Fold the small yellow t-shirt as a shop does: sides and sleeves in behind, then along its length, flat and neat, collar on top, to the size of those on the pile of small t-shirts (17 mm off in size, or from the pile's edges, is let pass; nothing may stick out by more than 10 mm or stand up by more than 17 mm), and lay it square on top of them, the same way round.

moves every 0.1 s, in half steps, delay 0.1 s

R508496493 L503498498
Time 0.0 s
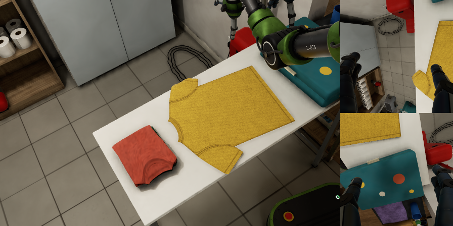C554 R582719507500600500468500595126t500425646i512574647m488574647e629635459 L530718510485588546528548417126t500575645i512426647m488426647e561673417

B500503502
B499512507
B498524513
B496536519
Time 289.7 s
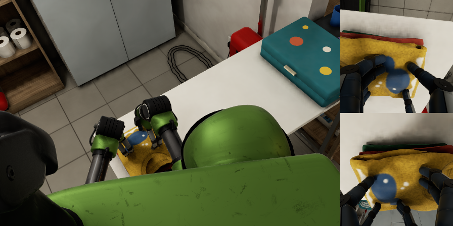C554 R449765411489599492559500420083t500449645i512550647m488550647e499713322 L427765403511599507448500586039t500529646i512473647m488473647e413708299

R500514498 L500514498
R500512498 L500510498
R500508498 L498508498
L498506498t500499500
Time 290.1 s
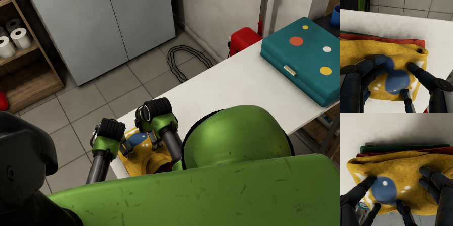C554 R449768411489599492559500420084t500449645i512550647m488550647e499713322 L427767403511599507448500586039t500529646i512473647m488473647e413707299

hold
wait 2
R500498498 L498500498
R500494498 L498496498
R498486498 L499486496
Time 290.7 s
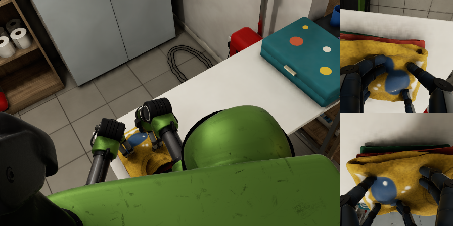C554 R449768411489599492559500420084t500449645i512550647m488550647e499713322 L427767403511599507448500586038t500528646i512473646m488473647e413707300

R498476498 L501478496
R498464498 L501464496
R500456498 L500458498
R500464498 L500466498
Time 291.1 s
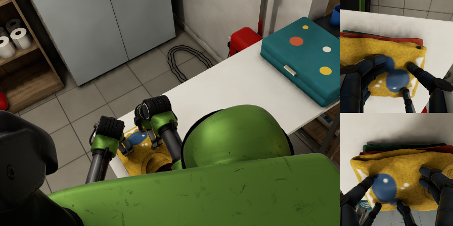C554 R449764411489599492559500420084t500449645i512550647m488550647e499713322 L427764403511599507448500586038t500528646i512473647m488473647e413708299

hold
L500492498
hold
hold
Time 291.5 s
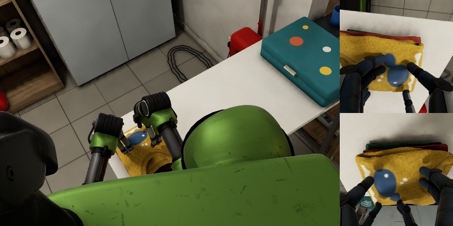C554 R449760411489599492559500420084t500449645i512550647m488550647e499713322 L427760403511599507448500586038t500528646i512473647m488473647e413708299

R501494496t500496500i500504500m500504500 L499494496t500504500i500496500m500496500
R501490496t500487500i500512500m500512500 L499490494t500513500i500488500m500488500
R503482497502498498500t500480500i500517500m500516500 L502484490500500502500t500520500i500480500m500480500
R505478497502496498500t500481500i500515501m500515501 L503478486t500525500i500475500m500475500
R507472497502494498500i500512500m500512500 L503472484499500504500t500526500i500473500m500473500
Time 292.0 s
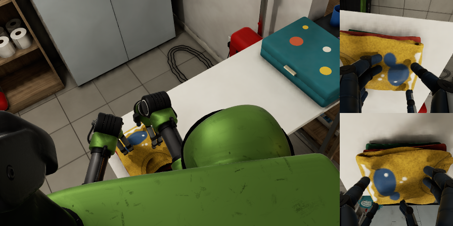C554 R449759411489599492560500420107t500437646i512561647m488561647e499713322 L427759403511599507448500586060t500539646i512462647m488462647e413708299

R507472495502494498500i500508500m500508500 L504470482t500527500i500476500m500475500
R507470495503494497500 L503470484497500503500t500516500i500481499m500480499
R507470495503494497500 L503470484t500510499i500489499m500489499
R509468496503492497500 L503468484497500503500
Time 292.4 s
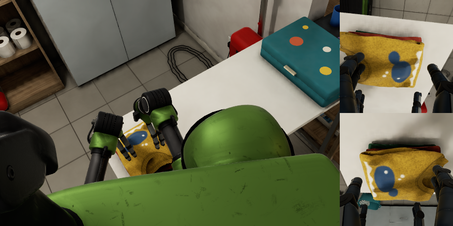C554 R450755411491599493562501422126t500425646i512574647m488574647e499713321 L427755400509599506448500586124t500571646i512431647m488430647e414708297

R509468498 L504468482
R507468497503494497500 L504470482497500503500t500501500
R507470495503494497500 L504470482
R507470495503494497500 L503472484497500503500
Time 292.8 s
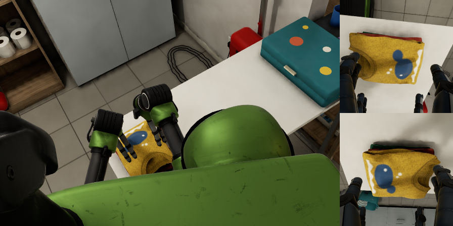C554 R452749410493600495565501424126t500425646i512574647m488574647e499713322 L428749398507600505448500586126t500575645i512426646m488426647e414709297

R507472495500494498500 L503472484
R505478497500494498500 L503478486
R503482497 L502482490500500502500
hold
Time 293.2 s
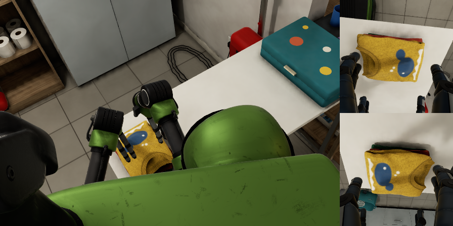C554 R453745410495600495568500427126t500425646i512574647m488574647e499713322 L429745395506600504448500586126t500575646i512426646m488426647e415709296

R500494498 L501494496
hold
R500498498
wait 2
R502504490 L497504505
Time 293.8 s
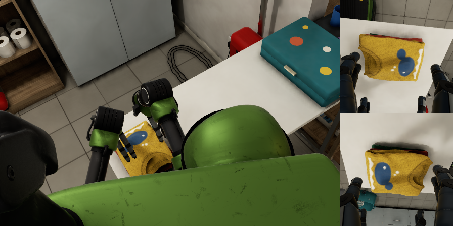C554 R453744410495600495569500427126t500425646i512574647m488574647e499713323 L429744395505600503448500586126t500575646i512426646m488426647e415709296

R506510483 L493510515
R512518472 L487518530
R516524463 L483524541500500502500
R519530457502500498500 L479528551
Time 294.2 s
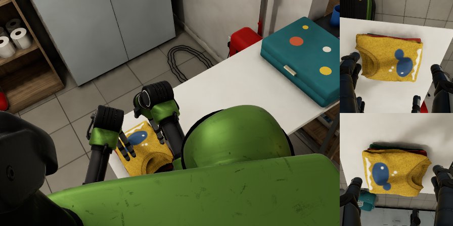C554 R454745408495600495569500427126t500425646i512574647m488574647e500714320 L428745397505600503448500586126t500575646i512426646m488426647e415708298

R520534455 L479532553500500502500
R520532455 L478532555500500502500
R520532455 L479532553
R520532455 L479532553500500502500
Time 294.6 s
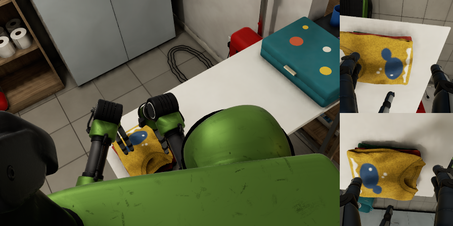C554 R458751401496600496569500427126t500425646i512574647m488574647e503716312 L424751407504600502448500586126t500575646i512426647m488426647e415704306

R520532453 L479532553
R520532453500500498500 L478532555
R520532455 L479530553500500502500
R516526463 L483524543
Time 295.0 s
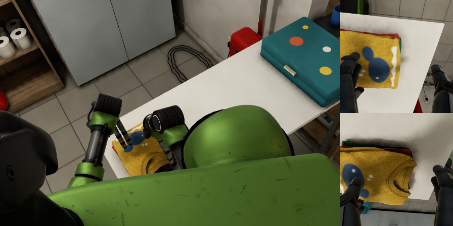C554 R461757393496600496569500427126t500425646i512574647m488574647e507717303 L421757416503600501448500586126t500575646i512426647m488426647e415698315

R512522472 L487518530
R508522481 L493520515
R504526491 L495526505
R501528494 L498528500
